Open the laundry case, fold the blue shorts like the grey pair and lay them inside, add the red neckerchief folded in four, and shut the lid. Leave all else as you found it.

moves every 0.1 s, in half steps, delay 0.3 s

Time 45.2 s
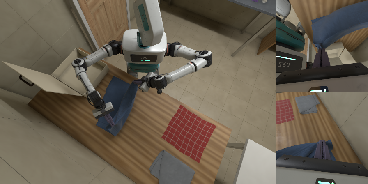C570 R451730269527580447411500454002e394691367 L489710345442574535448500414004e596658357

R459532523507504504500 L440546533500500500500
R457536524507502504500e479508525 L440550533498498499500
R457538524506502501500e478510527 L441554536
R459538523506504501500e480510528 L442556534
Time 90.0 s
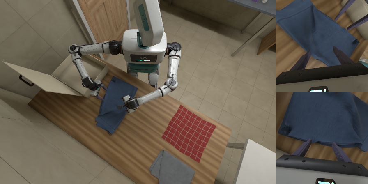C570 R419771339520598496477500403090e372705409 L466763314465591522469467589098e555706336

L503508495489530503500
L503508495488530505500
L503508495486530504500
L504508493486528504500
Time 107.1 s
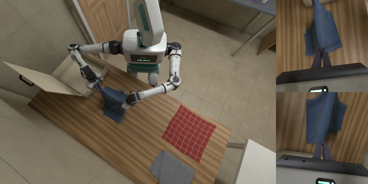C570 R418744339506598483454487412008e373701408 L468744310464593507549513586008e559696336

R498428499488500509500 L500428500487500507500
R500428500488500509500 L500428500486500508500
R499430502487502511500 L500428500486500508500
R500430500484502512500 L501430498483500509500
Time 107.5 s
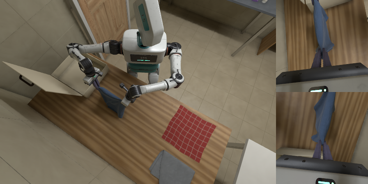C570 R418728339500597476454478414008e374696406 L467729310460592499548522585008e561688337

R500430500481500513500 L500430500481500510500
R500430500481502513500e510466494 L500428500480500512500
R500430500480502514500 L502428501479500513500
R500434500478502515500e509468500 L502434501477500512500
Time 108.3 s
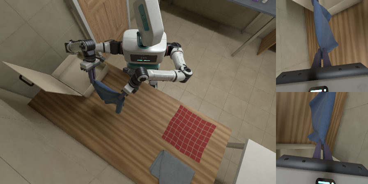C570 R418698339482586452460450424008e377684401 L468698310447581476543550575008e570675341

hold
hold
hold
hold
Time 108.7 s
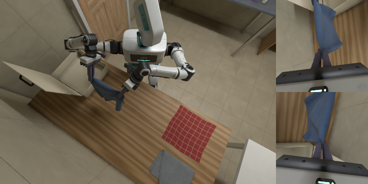C570 R418691339477581446462442428008e378680402 L467691310443576469540559570008e572673342

R499500502
hold
hold
hold
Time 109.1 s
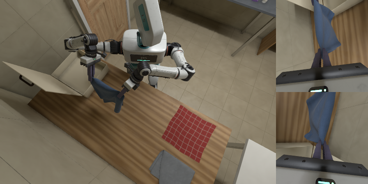C570 R418691338477581446462442428008e378680403 L467691310443576469540559570007e572673342

hold
hold
hold
hold
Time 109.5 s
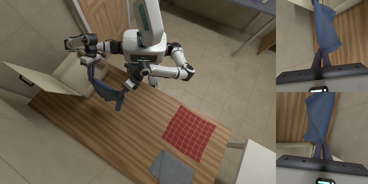C570 R418691339477581446462442428008e378680403 L467691310443576469540559570008e572673342

hold
hold
hold
hold
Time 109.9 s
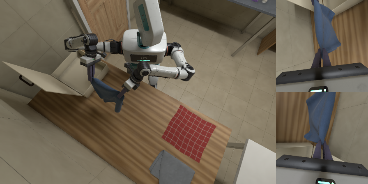C570 R418691339477581446462442428008e378680403 L467691310443576469540559570008e572673342

hold
hold
hold
hold
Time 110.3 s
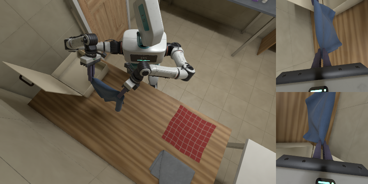C570 R418691339477581446462442428008e378680403 L467691310443576469540559570008e572673342

hold
hold
hold
hold
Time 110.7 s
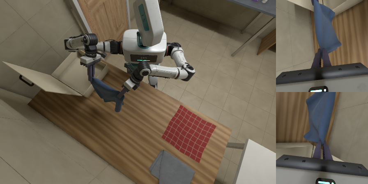C570 R418691339477581446462442428008e378680403 L467691310443576469540559570008e572673342

hold
hold
hold
hold
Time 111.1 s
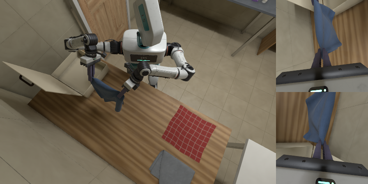C570 R418691339477581446462442428008e378680403 L467691310443576469540559570008e572673342

hold
hold
hold
hold
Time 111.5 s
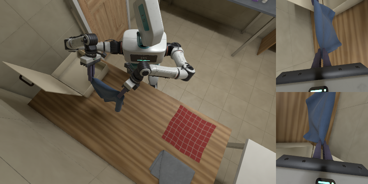C570 R418691339477581446462442428008e378680403 L467691310443576469540559570008e572673342

hold
hold
hold
hold
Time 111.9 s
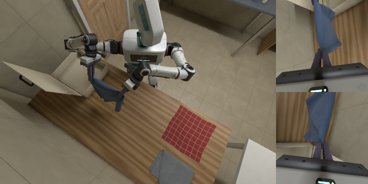C570 R418691339477581446462442428008e378680403 L467691310443576469540559570008e572673342

hold
hold
hold
hold
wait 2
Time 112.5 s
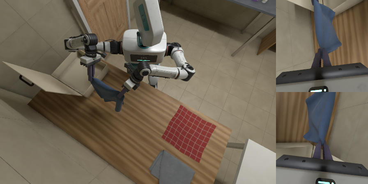C570 R418691339477581446462442428008e378680403 L467691310443576469540559570008e572673342

B500500498
B500500490
B500500478
L499498502 B500500466
B500500456
R496500503 L499498502 B500500446
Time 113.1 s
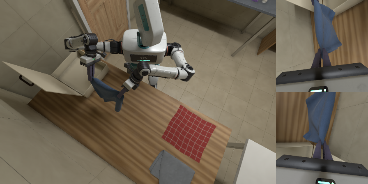C570 R417691340477581446462442428008e378680404 L466691310443576470541559570008e571673342

L499498502500502500500 B500500438
B500500431
R499498502500502500500 L500500500 B500500426
L500500500 B500500423
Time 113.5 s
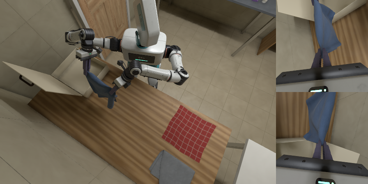C570 R406691352470581450453442434008e376680421 L451691317439576477550559564007e560673334

B500500423
B500500424
B500500427
B500500432
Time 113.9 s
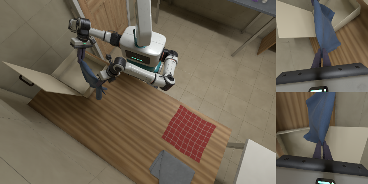C570 R392691377460581458439442446008e378680451 L428691333436576492563558551007e538673326

B500500439
B500500447
R501500498 B500500457
B500500468
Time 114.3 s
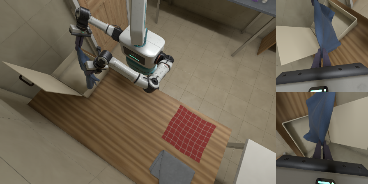C570 R384691405451581467429442461008e386680480 L409691354436576506573558536007e514673322

L502498497 B500500479
R501498498
L504498497 B500500498
B500500499
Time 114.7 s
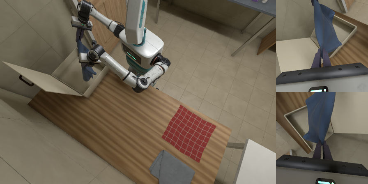C570 R382691423447581475424442472008e395680498 L400691369437576515577558525007e499673323

B500500497
B500500495
R500500500 B500500493
L501500498500498500500 B500500492
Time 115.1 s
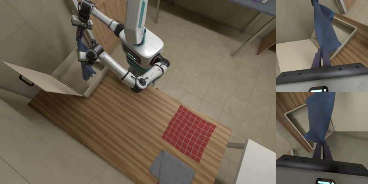C570 R382691424447581476424442472008e396680498 L399691369437576516577559525007e499673323

B500500490
L500498500 B500500489
B500500488
B500500487
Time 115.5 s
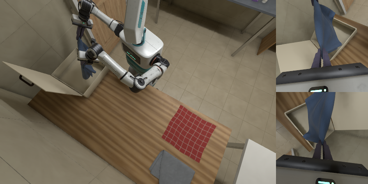C570 R382691427446581477423442474008e397680501 L398691372438576517578558524007e496673323

B500500486
B500500485
B500500485
B500500484
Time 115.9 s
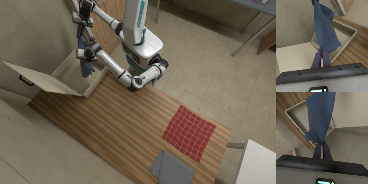C570 R382691432445581479422442477008e400680505 L396691376438576519579558521007e492673324

B500500483
B500500483
B500500483
B500500482
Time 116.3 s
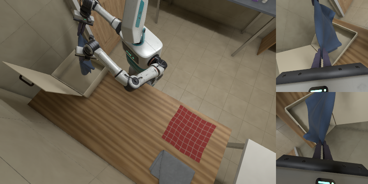C570 R382691437445581481421442480008e403680509 L394691381439576522579558517007e488673325

B500500482
B500500483
B500500483
B500500483
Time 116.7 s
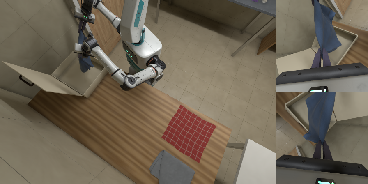C570 R383691445444581484420442485008e409680516 L391691388440576526580558513007e481673326

B500500484
B500500484
B500500485
B500500486
